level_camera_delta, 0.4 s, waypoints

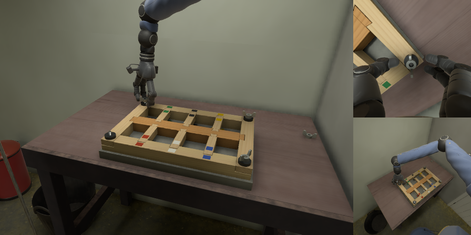R -127 412 976, -7 100 -5, -48 1 88, 61, tips 0 -43 168, 15 41 169, -15 41 169. Base. Camera 499, 1 45 89, 100 -3 0

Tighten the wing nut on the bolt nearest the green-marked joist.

R464483517505503491499t500501500i500500500m500499500 B500500500
